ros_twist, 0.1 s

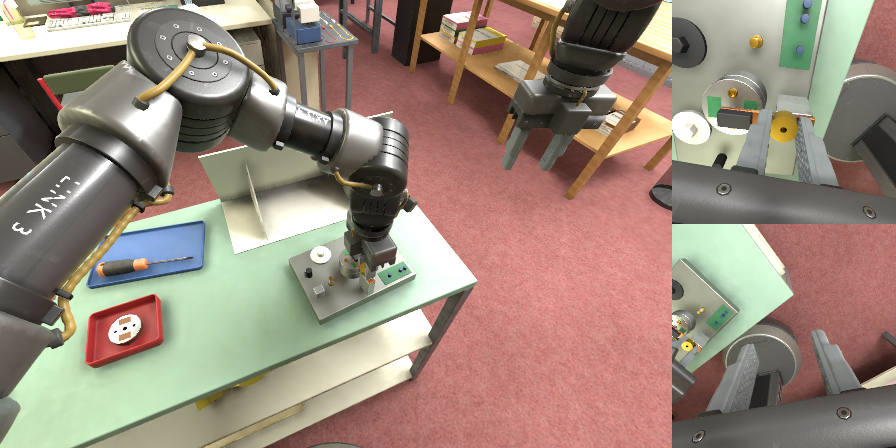R 557 -291 321, 0 0 -100, 0 -100 0, 50. L 494 -47 100, 0 -1 -100, -92 -40 0, 23. Base. Camera 129 1 649, 65 2 -76, 3 -100 0

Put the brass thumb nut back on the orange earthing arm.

right_twist: {linear: {x: 0.000, y: 0.000, z: 0.000}, angular: {x: 0.00, y: 0.00, z: 0.00}}
right_gripper: {position: 0.050}
left_twist: {linear: {x: -0.003, y: 0.003, z: -0.001}, angular: {x: 0.00, y: 0.02, z: -2.25}}
left_gripper: {position: 0.000}
cmd_vel: {linear: {x: 0.000, y: 0.000}, angular: {z: 0.00}}
